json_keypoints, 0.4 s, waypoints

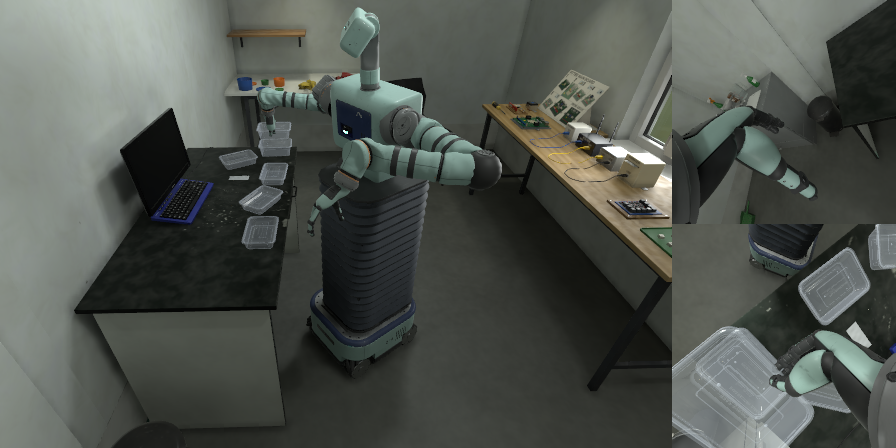R 31 -718 148, -37 -62 -69, 37 58 -72, 3, tips 12 30 104, 17 45 105, 3 46 105. L 419 300 303, 0 0 -100, -100 0 0, 81, tips 13 10 103, 18 -89 104, 3 -90 105. Base. Camera 890 975 881, -49 -66 -57, -80 60 0
{"right": {"points": [75.6, -642.8, 230.8, 27.0, -724.3, 156.4, 35.5, -710.9, 139.7], "thumb": [12.1, 29.9, 103.9], "index": [17.4, 45.2, 105.4], "middle": [3.0, 45.8, 105.0]}, "left": {"points": [419.2, 300.6, 422.8, 368.6, 300.3, 302.9, 469.2, 299.9, 302.7], "thumb": [12.7, 10.3, 103.3], "index": [17.8, -89.0, 104.3], "middle": [3.4, -89.5, 105.2]}, "base": [0.0, 0.0, 0.000]}

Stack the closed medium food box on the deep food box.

{"right": {"points": [73.9, -645.2, 195.0, 27.3, -724.4, 117.1, 35.0, -712.4, 103.0], "thumb": [12.8, 42.7, 99.1], "index": [16.7, 37.2, 102.1], "middle": [3.7, 41.1, 102.9]}, "left": {"points": [419.1, 300.3, 422.9, 368.6, 300.1, 303.0, 469.2, 299.7, 302.8], "thumb": [12.7, 10.2, 103.3], "middle": [3.4, -89.5, 105.3]}, "base": [0.0, -0.1, 0.000]}
